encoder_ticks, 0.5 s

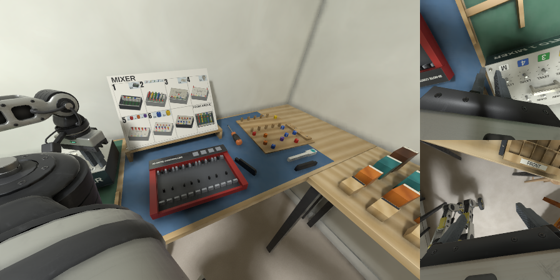R joints 34 100 -12 119 -71 105 -153, 294 -406 248, 0 0 -100, 0 -100 0, 110. L joints 79 136 -88 117 -86 81 -167, 116 555 113, 0 0 -100, -53 85 0, 20. Torso joints 391. Base. Head 40 37. Camera 106 56 458, 61 51 -61, 64 -77 0
2431,3189,1913,3399,1236,3241,308,110,2943,3595,1047,3381,1075,2971,151,20,391,0,0,2048,2504,2472

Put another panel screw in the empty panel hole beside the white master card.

2432,3190,1909,3400,1236,3238,308,110,2903,3449,1163,3453,1098,3020,888,20,392,0,0,2048,2503,2472
